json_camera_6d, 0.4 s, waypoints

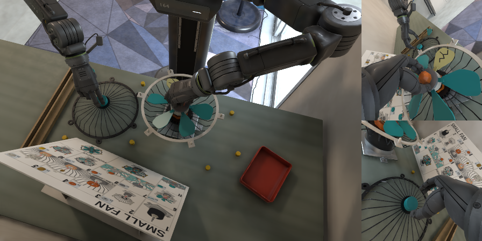R -272 -86 726, -4 42 90, 37 85 -38, 55, tips 12 5 104, 20 73 106, 5 73 105, -8 34 56, -18 33 50. L 2 -58 660, -2 43 90, 99 13 -4, 29, tips 13 -19 104, 20 -61 105, 5 -60 105, -8 -33 54, -18 -32 49. Base. Camera 732, 4 -42 -90
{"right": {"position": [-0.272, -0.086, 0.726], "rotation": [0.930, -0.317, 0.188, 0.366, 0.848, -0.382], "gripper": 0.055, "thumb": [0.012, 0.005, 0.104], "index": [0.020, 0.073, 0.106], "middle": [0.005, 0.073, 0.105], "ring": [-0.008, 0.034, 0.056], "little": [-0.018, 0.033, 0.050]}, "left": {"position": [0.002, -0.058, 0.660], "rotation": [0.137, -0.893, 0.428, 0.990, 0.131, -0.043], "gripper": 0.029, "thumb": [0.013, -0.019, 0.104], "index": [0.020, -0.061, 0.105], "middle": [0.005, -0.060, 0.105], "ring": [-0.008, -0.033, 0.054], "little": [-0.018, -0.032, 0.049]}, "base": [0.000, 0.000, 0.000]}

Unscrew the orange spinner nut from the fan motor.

{"right": {"position": [-0.273, -0.086, 0.727], "rotation": [0.930, -0.317, 0.188, 0.366, 0.848, -0.382], "gripper": 0.055, "thumb": [0.012, 0.005, 0.104], "index": [0.020, 0.073, 0.106], "middle": [0.005, 0.074, 0.105], "ring": [-0.008, 0.034, 0.056], "little": [-0.017, 0.033, 0.050]}, "left": {"position": [-0.001, -0.059, 0.659], "rotation": [0.334, -0.845, 0.418, 0.942, 0.318, -0.111], "gripper": 0.024, "thumb": [0.013, -0.022, 0.104], "index": [0.020, -0.058, 0.106], "middle": [0.005, -0.058, 0.105], "ring": [-0.009, -0.033, 0.055], "little": [-0.018, -0.032, 0.050]}, "base": [0.000, 0.000, 0.000]}
